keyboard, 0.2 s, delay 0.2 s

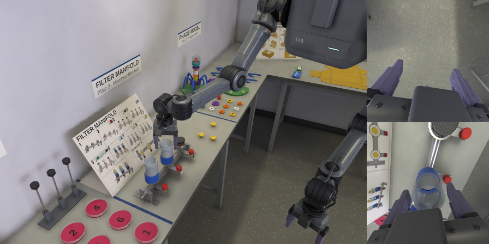R -76 742 921, 0 100 0, 100 0 -4, 71. L 411 843 564, 0 100 0, -65 0 76, 94. Base. Camera 904, 0 56 83, 100 0 0

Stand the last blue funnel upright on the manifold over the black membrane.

R> r9 q21
